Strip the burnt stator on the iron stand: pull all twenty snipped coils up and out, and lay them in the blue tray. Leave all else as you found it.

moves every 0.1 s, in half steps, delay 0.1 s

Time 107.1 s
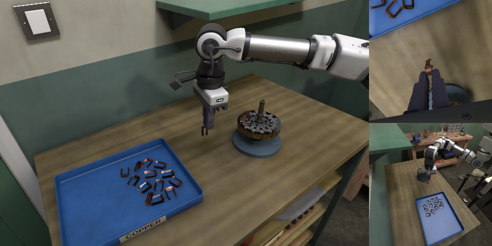C535 R507599381497600507467493594006e598550361

R412520438517500506500
R412520438517500506500
R412520440517500506500
R412520440517500506500e411494513
R412520438517500506500e406498510
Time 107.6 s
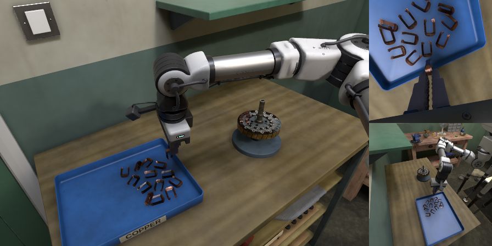C535 R485604365493598521468478592006e582547364

R412520438517500506500
R418528442517500506500
R427544451517500506500
R447556464515500506500
R472558483511500505500
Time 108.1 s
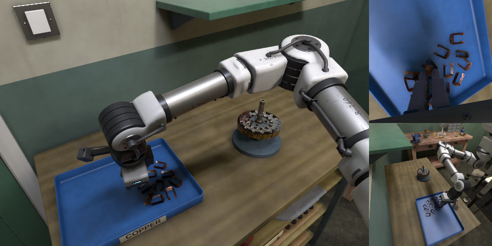C535 R462615349487592537470461587006e552548365

R491546495506500503500
R498526500
R500512500
hold
hold
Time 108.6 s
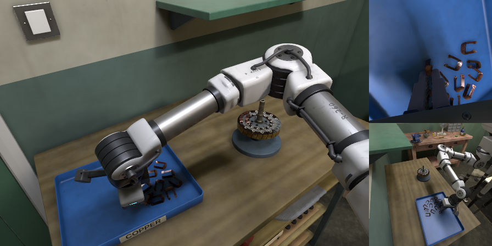C535 R461622349486591540470458586006e549551365

hold
R500500500502500500510
hold
R500500500500500500500
hold
hold
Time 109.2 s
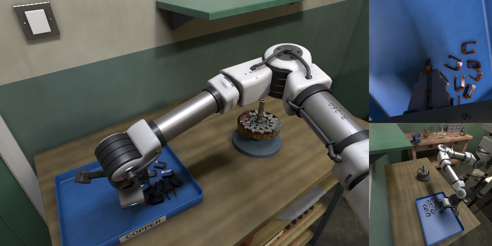C535 R461622349486590540470457586009e549551365

hold
R506488499
R516466496
R535454506498498500500
R560456529496496499500
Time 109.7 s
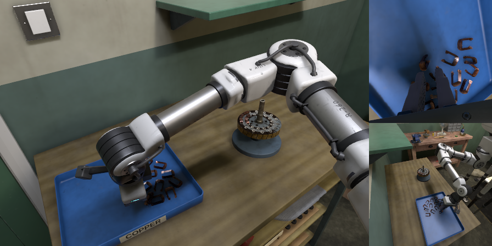C535 R465616349485591540470458586016e554547365

R577466551492496497500
R582478560487494496500
R585484564487492496500
R585486564487492496500e607514489
R585484564485492494500e599516484
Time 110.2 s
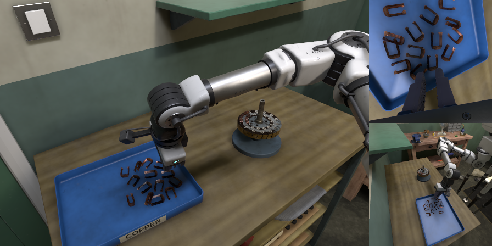C535 R487610365487595529463468587016e584547364

R583484566485492494500
R583486566487492494500
R583484564487490494500
R585484564487490494500
R585484564487492494500
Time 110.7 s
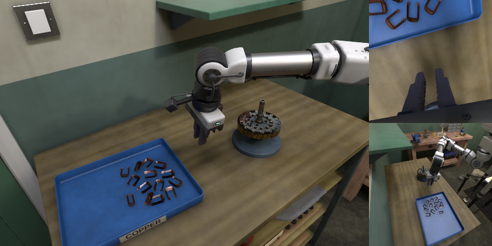C535 R508606381490598517455480587016e602549359

R585486566487492492500
R583488566489492491500
R581490568491492493500
R579490571491494495500
R580492573
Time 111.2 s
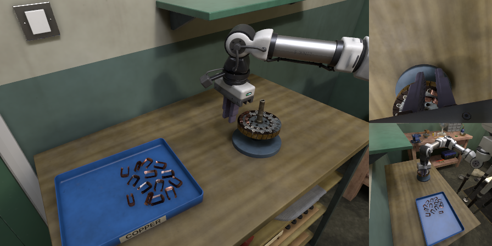C535 R533602402496600505448494585016e613551353

R576496573498498498500
R564508563
R546522545498500496500
R527532525495500495500
R511532509496500497500
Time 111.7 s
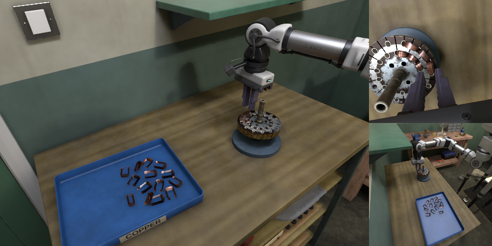C535 R548604416498600502447497585016e615553352

R502526502498500498500
R500518500500500498500
R498510498
R498504498
hold
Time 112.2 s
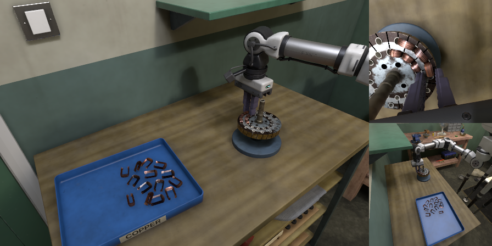C535 R548609416500600501447499585016e614556353

hold
R500502500498500500483
hold
hold
hold
hold
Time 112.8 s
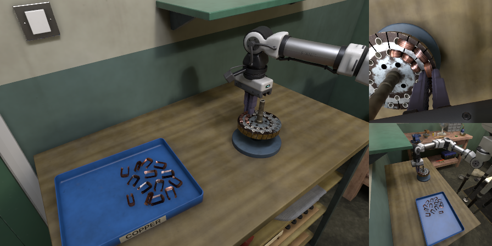C535 R548609417500600500447500585007e614556354

R500502498500500500500
R500500498497500506500
R500500498490500515500
R500494500488500518500
R498488500495500507500
R498464498504500498500
